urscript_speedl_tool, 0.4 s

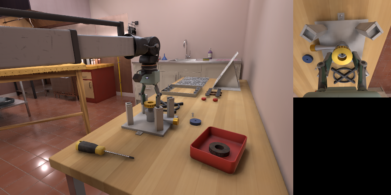R 7 214 650, 0 100 0, -89 0 46, 57. Base. Camera 311, -1 28 96, 100 4 0

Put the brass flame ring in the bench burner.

speedl(in_tool([0.000, 0.000, 0.038, 0.00, 0.00, 0.00]), a=5)
rq_move(128)
set_base([0.000, 0.000, 0.000])
